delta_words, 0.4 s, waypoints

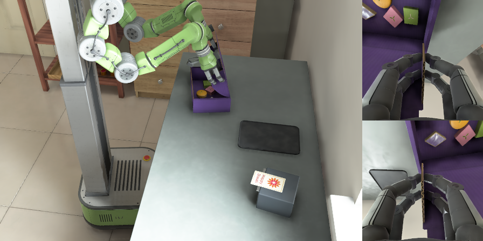R 151 1036 1441, 43 90 -1, 8 -3 100, 0, tips 18 -6 146, 18 7 146, -18 8 146, -18 -6 146. L 143 1037 1666, 42 90 5, -16 2 99, 0, tips 18 8 146, 18 -6 146, -18 -7 146, -18 7 146. Base. Camera 1208, -1 66 75, 100 1 0

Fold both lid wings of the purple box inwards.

R left 35 down 34 near 2 tipaway 1 tipright 25t500513493i500482491m500482491r500519490 L left 36 down 34 tipaway 1 tipright 25t500487494i500516492m500519490r500482490 B500499500
